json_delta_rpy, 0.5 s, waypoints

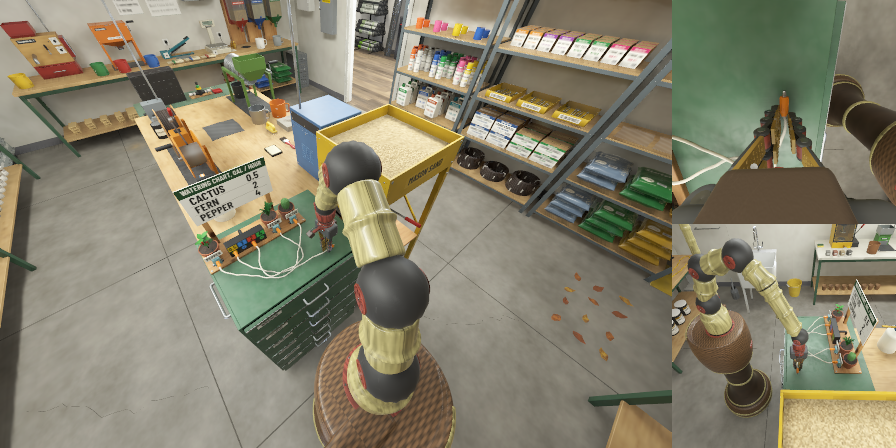R 531 -213 35, 0 0 -100, -100 -7 0, 11. Base. Camera 41 139 907, 50 -41 -76, -63 -77 0

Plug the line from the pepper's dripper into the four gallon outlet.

{"arm": {"position": {"x": 24.8, "y": 35.3, "z": 57.3}, "rotation": {"roll": 0.2, "pitch": 0.1, "yaw": 14.4}, "grip": 0.00}, "base": {"forward": 0.2, "left": 0.0, "turn_left": 0.0}}
